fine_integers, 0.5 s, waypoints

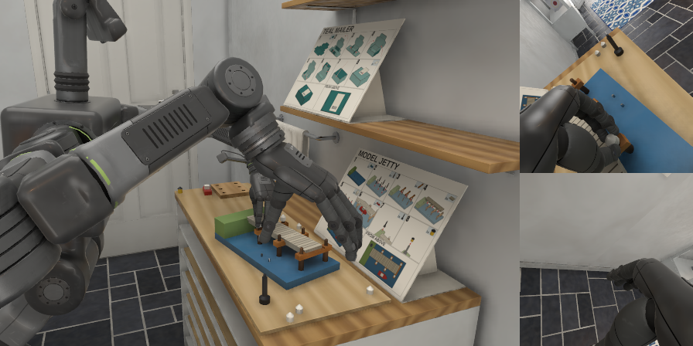R 400 -423 1053, 0 0 -100, 91 -42 0, 96, tips 15 -12 123, 21 106 124, 4 106 125, -13 107 122, -28 104 102. L 439 137 847, -3 -2 -100, -16 99 -2, 8, tips 15 -32 124, 24 -55 125, 7 -55 125, -10 -42 56, -22 -41 51. Base. Camera 242 -919 1295, 18 95 -27, 98 -18 0
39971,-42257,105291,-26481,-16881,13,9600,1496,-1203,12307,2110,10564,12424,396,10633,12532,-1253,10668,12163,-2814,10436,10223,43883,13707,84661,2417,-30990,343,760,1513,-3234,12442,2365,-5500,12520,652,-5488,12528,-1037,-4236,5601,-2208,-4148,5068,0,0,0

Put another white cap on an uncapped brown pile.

40022,-42312,105250,-26342,-17071,49,9600,1492,-1200,12307,2112,10562,12425,393,10631,12533,-1256,10666,12164,-2815,10434,10224,43941,13666,85495,2416,-31028,177,1692,1497,-2610,12471,2387,-6329,12545,647,-6363,12556,-1047,-4146,5693,-2174,-4147,5055,-12,-33,-8
